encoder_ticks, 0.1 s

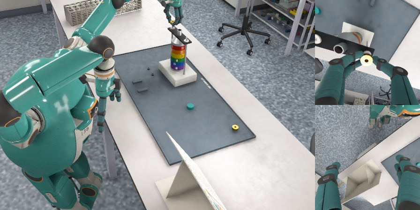R joints -12 146 62 97 -36 100 141, 319 -191 367, 0 0 -100, 1 100 0, 126, tips 0 -75 146, 12 74 147, -12 74 147. L joints 133 97 -109 59 -75 109 130, 395 605 293, -1 -1 -100, -80 60 0, 19, tips 0 18 144, 12 -17 146, -12 -18 146. Torso joints 473. Base. Camera 630 -973 1108, -14 74 -65, 98 20 1
1907,3707,2758,3153,1640,3181,3653,126,0,-75,146,12,74,147,-12,74,147,3564,3147,805,2724,1200,3291,3532,19,0,18,144,12,-17,146,-12,-18,146,473,0,0,2048

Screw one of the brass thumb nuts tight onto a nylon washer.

1907,3707,2758,3153,1640,3181,3653,126,0,-75,146,12,74,147,-12,74,147,3555,3154,805,2737,1203,3280,3537,4,0,8,140,12,-6,142,-12,-11,144,473,0,0,2048
